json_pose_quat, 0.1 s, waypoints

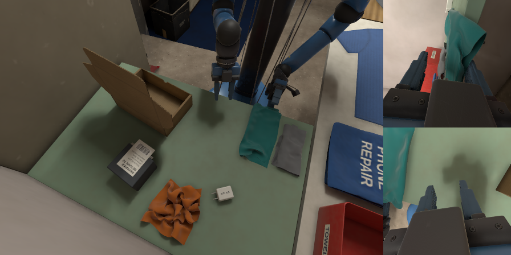R 500 -29 109, 36 18 -92, 46 -89 0, 42. L 388 165 9, 100 4 0, 0 0 -100, 66. Base. Camera 953 76 702, -41 -23 -88, -45 89 -2
{"right": {"position": [0.500, -0.029, 0.109], "rotation": [0.048, -0.951, -0.233, -0.200], "gripper": 0.042}, "left": {"position": [0.388, 0.165, 0.009], "rotation": [0.510, -0.511, 0.489, -0.489], "gripper": 0.066}, "base": [0.000, 0.000, 0.000]}

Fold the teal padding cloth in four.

{"right": {"rotation": [0.050, -0.950, -0.232, -0.201]}, "left": {"position": [0.383, 0.164, 0.022], "rotation": [0.508, -0.513, 0.489, -0.490]}, "base": [0.001, 0.000, 0.000]}
